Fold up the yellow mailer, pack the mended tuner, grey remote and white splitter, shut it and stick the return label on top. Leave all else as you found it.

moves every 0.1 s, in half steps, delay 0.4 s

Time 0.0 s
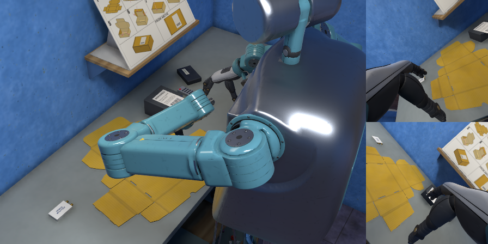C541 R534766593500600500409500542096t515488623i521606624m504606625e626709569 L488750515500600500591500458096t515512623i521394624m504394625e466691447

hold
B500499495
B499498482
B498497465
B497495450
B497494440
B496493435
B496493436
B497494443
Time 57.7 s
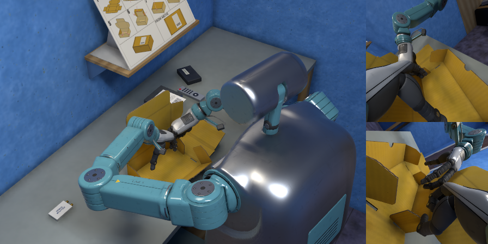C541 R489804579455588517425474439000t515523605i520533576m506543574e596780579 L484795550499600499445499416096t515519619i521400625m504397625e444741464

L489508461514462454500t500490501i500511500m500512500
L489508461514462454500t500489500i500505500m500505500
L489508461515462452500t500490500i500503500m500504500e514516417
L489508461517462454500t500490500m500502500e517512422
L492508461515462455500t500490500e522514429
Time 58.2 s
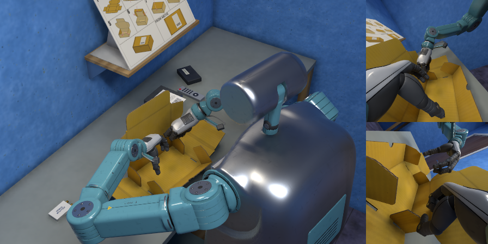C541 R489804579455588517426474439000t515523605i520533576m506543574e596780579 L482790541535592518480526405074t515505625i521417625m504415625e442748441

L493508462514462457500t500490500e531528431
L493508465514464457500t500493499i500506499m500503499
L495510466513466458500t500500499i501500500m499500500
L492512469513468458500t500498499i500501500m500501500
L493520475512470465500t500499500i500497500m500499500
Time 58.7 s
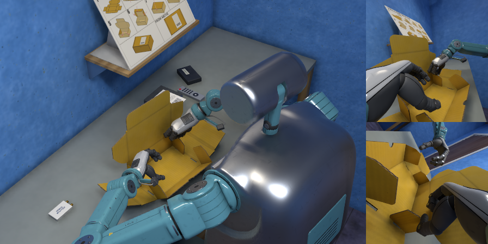C541 R489804579455588517426474439000t515523605i520533576m506543574e596780579 L480791531558567546527538411052t515490625i521423625m504423625e446753419

L489530488508480475500m500499500
L489538501505488486500i500499500
L491538508
L489528512
L482512521
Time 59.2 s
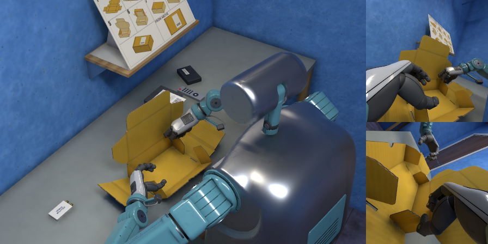C541 R489804579455588517425474439000t515523605i520533576m506543574e596780579 L479792524559538571565531430044t515484624i521425625m504425625e454759407

L475502529
L472502532498500499500t498499500
L472504532497500497500t496499500
L474508530497500495500
L472512529499502492500t495499500
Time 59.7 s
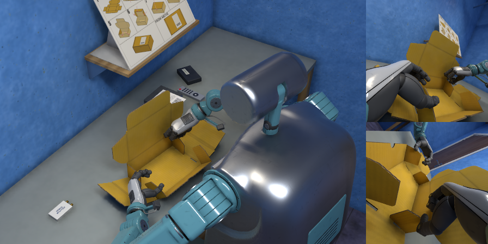C541 R489804579455588517425474439000t515523605i520533576m506543574e596780579 L475799526558532575570528434045t517483624i521424625m504424625e455763410

L472516529502502486500
L478518526503504481500t495499500
L486518519501504477500t494499500
R499496502 L489514512499502480500
R497474500 L495510506498502487500
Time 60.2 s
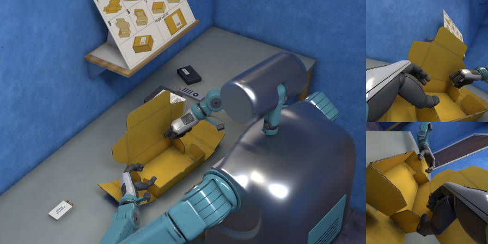C541 R489804579455588517425474439000t515523605i520533576m506543574e596780579 L468800533560531574571524433044t517483624i521424625m504424625e452764417

R497452500
R497446500 Lt496500499
R498456499
R498478499
Lt497501500
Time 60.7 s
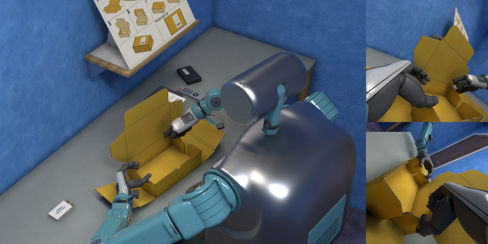C541 R489802579456588516425474439001t516522606i520533576m506543574e596779579 L465802538565519573572513432044t515482625i521424625m505423625e449762425

Lm498501501
hold
R499500502
hold
R497500503 Lt498500500
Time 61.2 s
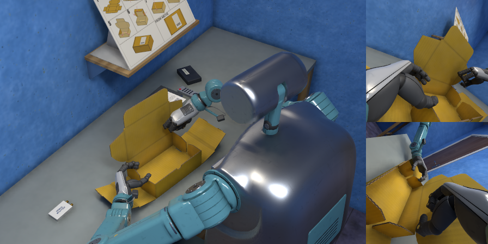C541 R489793578455588516425474439001t517522606i520533576m506543574e594777582 L465802538566519573572513432044t514482624i521424625m505423625e449762425

Lm498501499
hold
hold
hold
Rt500500501i500500502
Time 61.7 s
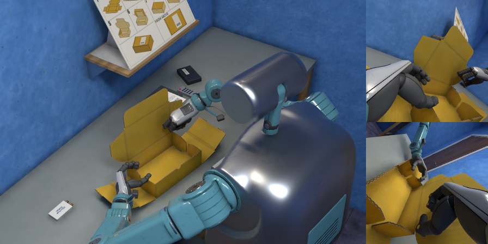C541 R489793579455588516425474439001t517522606i520533576m506543574e594777582 L465802538566519573572513432044t514483624i521424625m504423626e449762425

Rt501496507i500503520m500500508
Rt501486515i501525544m498509529
Rt501473516i502552546m498537546
Rt499472510i501567526m498560540 Lt498500499
Rt499480502i500550505m500546522
Rt498491499m501528504 Lm498500500
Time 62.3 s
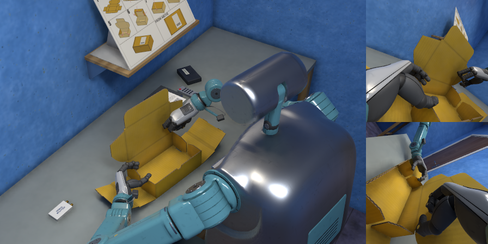C541 R489793579455588516425474439003t517520610i520534589m506543579e594777582 L465801538566519573572513432044t515483625i521424625m504424625e449762425

Rt498496499i500508498m500512500 Lt499500500
hold
hold
hold
hold
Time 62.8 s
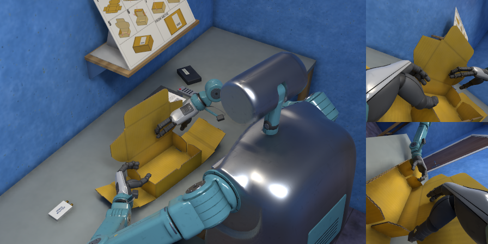C541 R489793579455588516425474439096t516489623i521604625m504600626e594777582 L465801538566519573572513432044t515483624i521424625m504424625e449762425

R523498510500498497500t500509501i500496501m500496499
R551492521498498493500t500515501i500490501m500491499 Lt498499500
R577488530496498489500t500516501i500487501m500488500 Lm499500501
R589486535495498488500t500513500i500488500m500487500
R593488536495498488500t500513500i500489500m500487500
R593488539495498485500t500514500i500489500m500488500 Lt497499500m498500500
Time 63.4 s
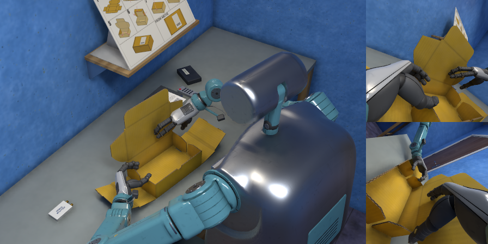C541 R490793579456588516426474438096t515490623i521605625m504605625e595776582 L465802538566519573572514432044t516483624i521424625m504424625e449762425

R592496546495498485500t500508500i500488500m500488500 Lt497499501
R587506555495498485500t500505500i500488500m500488500
R577522564495498485500t500502500i500495500m500495500
R563534571495498485500t500502500i500495500m500495500
R550542573496498486500t500503500 Lt497499499m499500499
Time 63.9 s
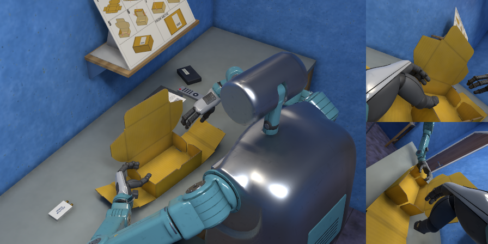C541 R513789588465593512424480438058t515513624i521585626m504585625e613768587 L465802538566519573572513432044t516483624i521424625m504423626e449762425

R542544571496498486500m500499500
R532538557496498489500t501515498i500490498m500495499
R523534541499500492500t500501500i500499500m500499500
R504546517i500502500 Lm498500500
R487558494500500497500m500502501
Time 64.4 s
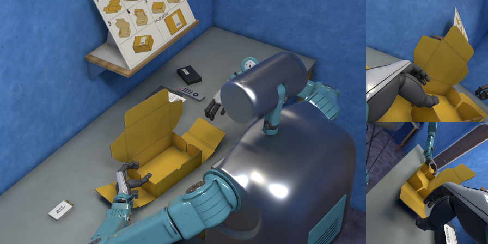C541 R533795605477597508423487437041t515518624i521574626m504574625e622762587 L465802538566519573572513432044t515483625i521424625m504423626e449762425

R474542478497500503500
R468510470496498507500
R465478467491498513500
R461460463484496518500
R459456462482496521500m500504500 Lm498501501
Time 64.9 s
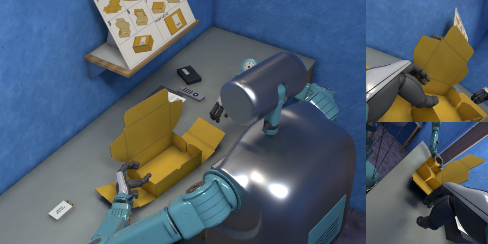C541 R537807613483598506423491437036t515521624i521572625m504573625e619764587 L465802538566519573572513432044t515482625i521424625m504423625e449762425

R458458460483498522500 Lt497500499
R455464461480498525500m500504500
R451468462479496527500m500503501
R448478462478494528500 Lm499500500
R446486461478494531500
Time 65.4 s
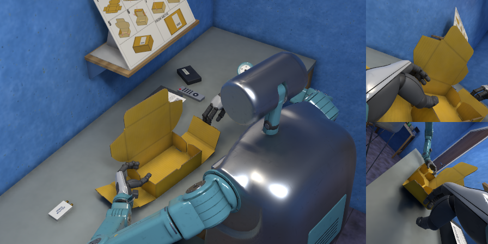C541 R528802604470595496427474437037t515520624i521573625m504571625e616768586 L465801538566519573572513432044t515482624i521424625m504423625e449762425

R445496460478492534500 Lt497501500
R445504460483492535500
R445514460489490530500m501500500
R448520462502490523500m500498499
R454526470518490510500 Lm499500499
